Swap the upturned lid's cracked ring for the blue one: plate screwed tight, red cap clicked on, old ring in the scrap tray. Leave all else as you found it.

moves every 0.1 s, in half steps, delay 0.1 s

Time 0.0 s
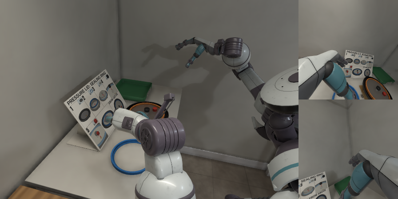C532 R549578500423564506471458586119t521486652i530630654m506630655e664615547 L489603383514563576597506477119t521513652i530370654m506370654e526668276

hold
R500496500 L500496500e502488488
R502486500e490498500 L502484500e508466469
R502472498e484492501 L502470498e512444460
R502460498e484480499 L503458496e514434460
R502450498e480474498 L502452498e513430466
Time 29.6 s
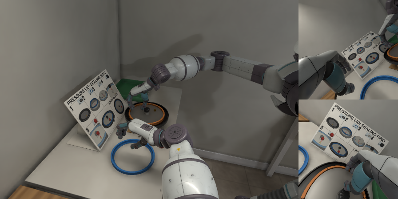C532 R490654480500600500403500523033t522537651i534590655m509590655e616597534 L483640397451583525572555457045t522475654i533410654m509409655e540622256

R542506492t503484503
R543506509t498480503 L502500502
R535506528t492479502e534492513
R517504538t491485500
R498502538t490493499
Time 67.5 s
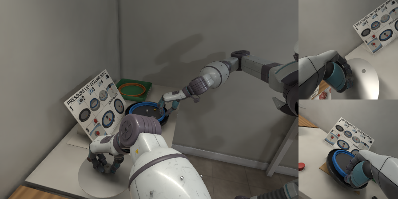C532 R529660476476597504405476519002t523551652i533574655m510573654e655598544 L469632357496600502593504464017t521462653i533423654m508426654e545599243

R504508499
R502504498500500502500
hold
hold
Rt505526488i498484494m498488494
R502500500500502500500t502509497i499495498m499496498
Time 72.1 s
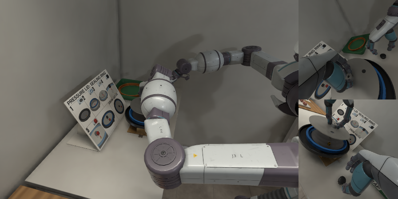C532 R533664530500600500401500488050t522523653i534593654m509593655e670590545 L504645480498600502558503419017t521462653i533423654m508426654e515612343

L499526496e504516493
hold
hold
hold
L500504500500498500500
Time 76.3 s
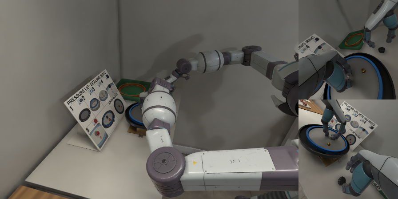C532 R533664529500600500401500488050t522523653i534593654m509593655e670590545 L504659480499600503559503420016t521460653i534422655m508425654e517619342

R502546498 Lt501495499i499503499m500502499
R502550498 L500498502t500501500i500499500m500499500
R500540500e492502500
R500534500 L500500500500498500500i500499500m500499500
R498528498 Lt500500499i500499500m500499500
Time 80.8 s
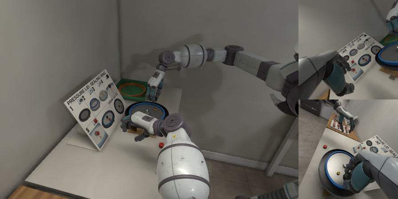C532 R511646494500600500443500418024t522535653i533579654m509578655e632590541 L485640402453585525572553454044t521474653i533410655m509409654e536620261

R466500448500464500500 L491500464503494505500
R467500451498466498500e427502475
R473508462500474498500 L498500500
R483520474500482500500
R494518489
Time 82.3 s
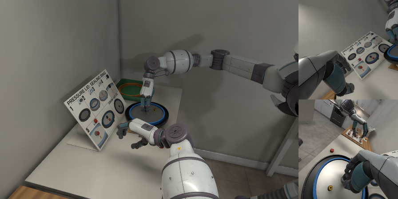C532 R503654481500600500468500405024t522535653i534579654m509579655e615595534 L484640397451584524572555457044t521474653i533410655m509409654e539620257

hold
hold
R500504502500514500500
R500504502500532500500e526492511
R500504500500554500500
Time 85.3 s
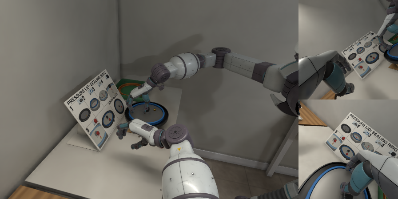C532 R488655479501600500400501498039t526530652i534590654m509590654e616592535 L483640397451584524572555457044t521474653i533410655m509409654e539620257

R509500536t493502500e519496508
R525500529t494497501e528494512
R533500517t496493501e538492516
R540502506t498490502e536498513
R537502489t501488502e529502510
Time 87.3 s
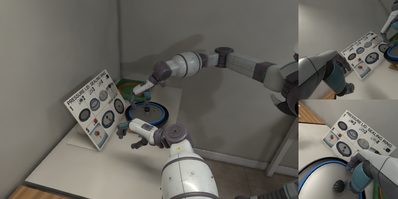C532 R495654486500600500400500497037t514532652i534590654m509590654e624591538 L484640398451584524572555457044t521474653i533410655m509409654e539620257

R526500471t503487502
R512502462t506489501
R493500462t508493501
R478500469t510499501
R466500479t510506500
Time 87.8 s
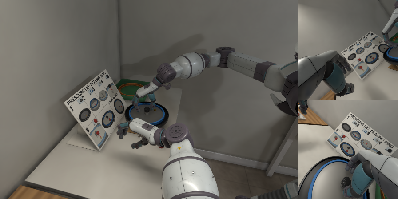C532 R497655479500600500400500497058t517512653i534590654m509590654e622591538 L484640398451584524572555457044t521474653i533410655m509409654e539620257

R459500492t508511500
R457500510t503517499
R462500525t498521499
R478502536t495520499e500494500
R500502541t492511499e515492507
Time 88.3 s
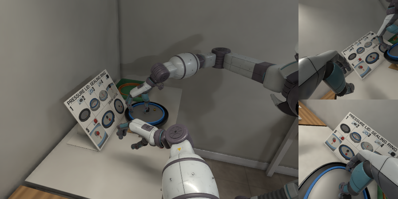C532 R488655480501600500400501498040t529529653i534590654m509590654e616592535 L483640397451584524572555457044t521474653i533410655m509409654e539620257

R520500535t491504499
R532500523t491499500
R539500508t493493501
R540504494t496490502
R533504480t500487502
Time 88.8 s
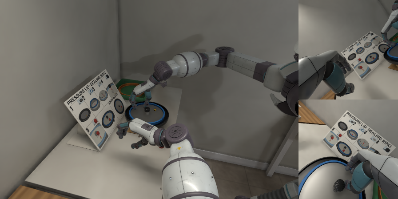C532 R496654485500600501400500497034t514535651i534590654m509590654e624591538 L484640398451584524572555457044t521474653i533410655m509409654e539620257

R526502471t504485502
R529502475t508487502
R533504486t509492502
R523502497t506498501
Rt502504500
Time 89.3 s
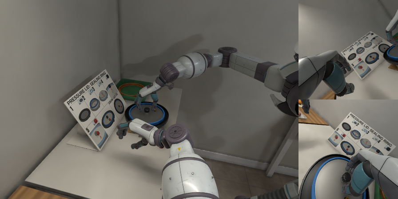C532 R503655481500600500400500497050t522520654i534590654m509590654e629592540 L484640397451584524572555457044t521474653i533410655m509409654e539620257

Rt500506499
R500502500
Ri500499500m500498500e500492500
R500500498500504500500t500504500i500495500m500495500
R500498498500506500500t500507500i500492500m500491500
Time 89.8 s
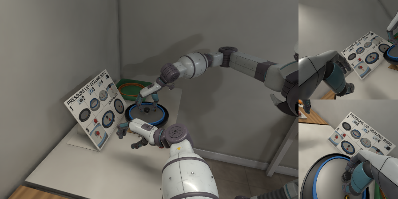C532 R502655482500600500400500498042t522526653i534588654m509588654e629591540 L484640397451584524572555457044t521474653i533410655m509409654e539620257

R500502498500506500500t500510500i500490500m500490500
R498500498500508500500t500510500i500490500m500495500
R498500498500508500500t500509500i500501500m500495500
R500500498500506500500t500502499i499498499m500498499
R500500498500506500500t502511497i499494498m500494498
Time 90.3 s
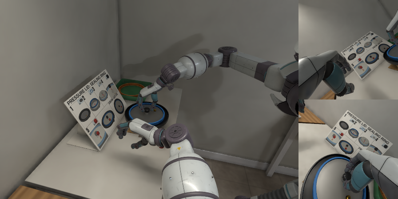C532 R503655481500600500400500506027t521534653i534582655m509579655e628591540 L484640397451584524572555457044t521474653i533410655m509409654e539620257

R498502498500510500500t502517494i498488497m499491496
R498500498500532500500t502514496i499491498m499493497
R500500498500554500500t503517496i499490498m499492497
R500500498500564500500t504519495i499489497m500491497e458502485
R498500498500564498500t505521494i498488497m500490496
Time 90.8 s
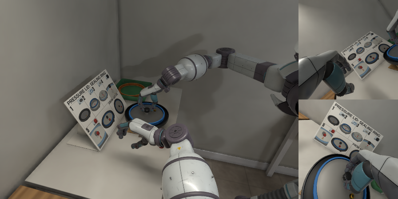C532 R503655481500600499410500545024t519535653i534579655m509578654e623593538 L484640397451584524572555457044t521474653i533410655m509409654e539620257

R498500498502542498500t505523494m500489496
Rm499489496
Rt507523494
hold
R500500500500502500500
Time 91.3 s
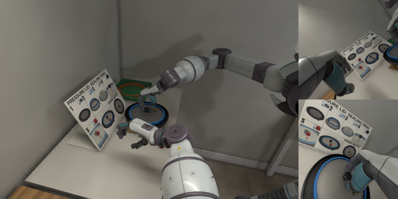C532 R503655481500600500417500555023t518535653i534579655m509578654e618593536 L484640397451584524572555457044t521474653i533410655m509409654e539620257

R500500502500516500500t508523493
R500498502500530500500
R498498502500536498500e464498485
R498500500500532498500
R498498500500520500500t509523493
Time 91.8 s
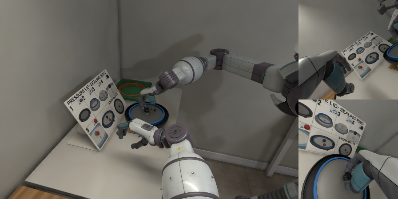C532 R502655481500600500431500572023t518535653i534579655m509578654e612594533 L484640397451584524572555457044t521474653i533410655m509409654e539620257

R500498500
hold
hold
R500500500500500498500t508517496i498491498m500491497 L518502514500506502500
R500500500500496498500t503506499i499497499m500497499 L539504530498512502500
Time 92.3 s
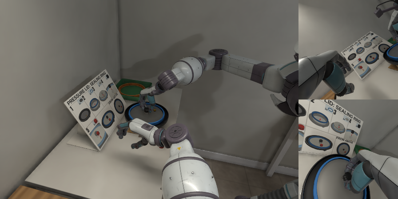C532 R502655481500600500433500574024t518535653i534579655m509578655e612594533 L485640399451583525571555456044t521474653i533410655m509409654e539620257

R500500500500494500500t500499500i500501500m500501500 L560506547496516499500e485506524
R500500500500494500500 L572510555495520497500
R500500498500494500500i500501500m500501500 L578520561489522492500
R498498498t501500500i500501500m500501500 L574530560487522485500
R498478500500498500500t500497500i500503500m500503500 L564538556484522478500e469496553
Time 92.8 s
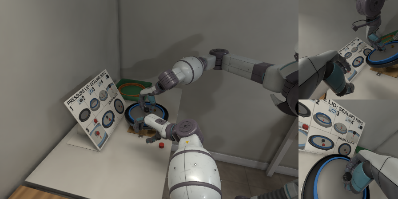C532 R502655481500600500429500570028t518532653i534581655m509581655e613594533 L506646415463589526564545438044t521474653i533410655m509409654e533623267

R501456504500498500500t501493500i500508500m500508500 L556544548480520476500e467488554
R517450526503498505500t502489500i500510500m500511500 L549544542479516473500e467488561
R535458550508498510500t503489500i500511499m500512499 L545548540477514473500e469492561
R548472573514500513500t502490500i499510499m500511499 L541546539477514473500
R554488584516500513500t501490500i499510500m500510500e592490531 L539544539478512475500
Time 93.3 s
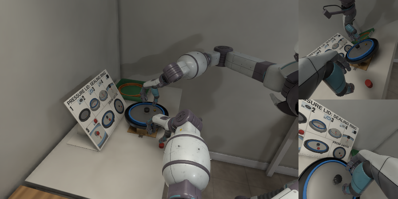C532 R508644490494600507428491569054t521520653i534594654m509595654e624589538 L518658424486598512561519423044t521474653i533410655m509409654e525621283

R554496586516498513500t501490500i500511500m500511500 L531536531484510478500
R554494586515498515500t500489500i500511500m500511500 L520526520489508485500
R556494585515498515500t500489500i500511500m500511500 L511512508493504493500
R556494585517498516500t500491500i500509500m500509500e607498514
R554494584517500516500t500496500m500505500e602494508
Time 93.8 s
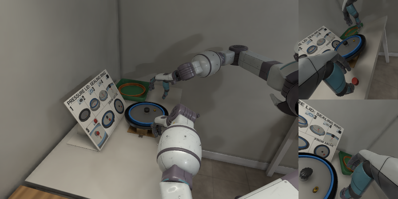C532 R524642517478595523430469564089t521503653i534612655m509612654e652589545 L524664429497600503558504419044t521474653i533410655m509409654e522622291

R554496584515500515500e604498503
R554496586515498515500e608496499
R554496588515498515500e605492495 L500500502
R554496584515500515500
R551496580515500515500
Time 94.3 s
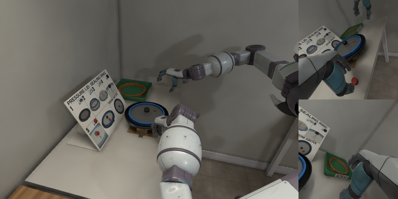C532 R536640539466588535435452558090t521503653i534613654m509613654e680587544 L523664429497600503558504419044t521474653i533410655m509409654e522622291

R540500563512498511500
R529498547509498508500
R513498525505500505500
hold
R500502500
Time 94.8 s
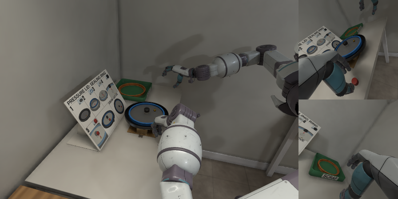C532 R543640550461583540437444554090t521503653i534613654m509613654e691587542 L524664429497600503558504419044t521474653i533410655m509409654e522622291

hold
hold
hold
L500524500
L500546502
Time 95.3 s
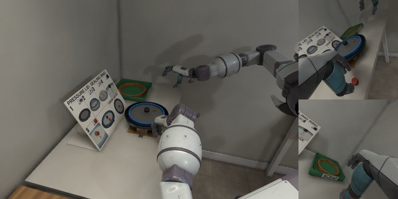C532 R543640550461583540438444554090t521503653i534613654m509613654e691587542 L524667429497600503558504419044t521474653i533410655m509409654e522623291

L500550500e509520498
L500540500e507512495
L500534500
L502530500
L502518500
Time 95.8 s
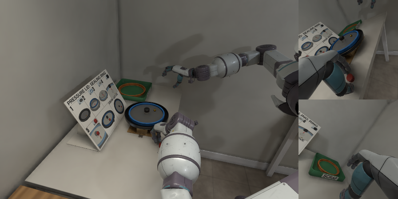C532 R543640550461583540438444554090t521503653i534613654m509613654e691586542 L524676429497600503558504419044t521474653i533410655m509409654e524628291

L500508500
hold
hold
L500502500t500497500i500504500m500503500
L500498500502502500500t500496500i500505500m500505500
L498496500t500496500i500505500
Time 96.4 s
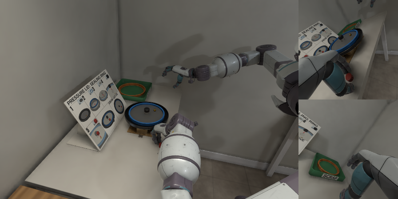C532 R543640550461583540438444554090t521503653i534613654m509613654e691586542 L524676429498600503558504418040t521472653i533413655m509412654e524628291

L498496500500498500500t500496500i500505500m500505500
L500498500500498500500i500505500m500505500
Lt500497500i500505500m500505500
Lt500497500i500505500m500505500
Lt500497500i500505500m500505500
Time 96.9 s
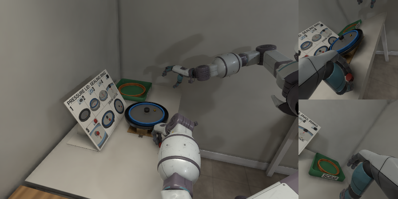C532 R543640550461583540438444554090t521503653i534613654m509613654e691586542 L524676429498600503558504419027t521468653i533420655m509419654e524628291

Lt500497500i500505500m500505500
Lt500496500i500506500m500505500
Lt500501500i500501500m500505500
Lm500505500
Lt500496500i500504499m500501500
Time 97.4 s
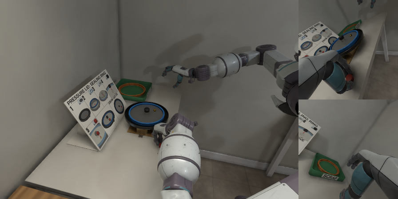C532 R543640550461583540438444554090t521503653i534613654m509613654e691586542 L524676429498600503558504419022t521468653i534424655m509426655e524627291

Lt501488498i499507498m499502498
hold
Lt501487497i499506498m499504498
L500498500i499507498
L500476500
